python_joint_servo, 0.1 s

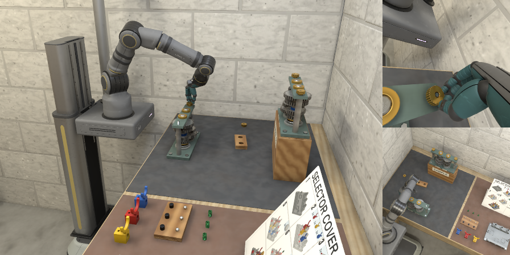R joints 41 30 47 98 8 83 -128, 400 45 986, 1 1 -100, -66 75 0, 1, tips 7 32 102, 16 54 105, 5 39 101. Torso joints 555. Base. Camera 680 -1293 1478, -19 89 -41, 98 21 0
arm.servo_j([0.719, 0.531, 0.816, 1.705, 0.142, 1.451, -2.242])
arm.gripper.move(0.001)
arm.move_thumb(0.007, 0.032, 0.102)
arm.move_index(0.016, 0.054, 0.105)
arm.move_middle(0.005, 0.039, 0.101)
torso.move(0.555)
base.move(0.000, 0.000, 0.000)

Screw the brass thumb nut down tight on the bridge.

arm.servo_j([0.736, 0.505, 0.822, 1.708, 0.150, 1.476, -2.248])
arm.gripper.move(0.000)
arm.move_thumb(0.015, 0.056, 0.090)
arm.move_index(0.016, 0.037, 0.098)
arm.move_middle(0.004, 0.032, 0.097)
